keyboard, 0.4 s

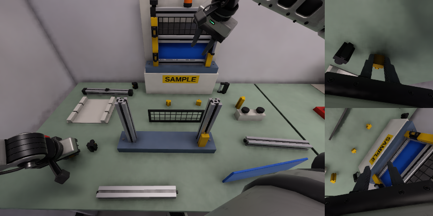R 137 164 481, -17 88 44, -75 -41 53, 41. L -345 455 208, -19 91 36, -88 0 -48, 25. Base. Head -22 45. Camera 478, 0 71 71, 100 0 0

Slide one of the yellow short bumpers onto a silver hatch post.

L> d1 r22 x24
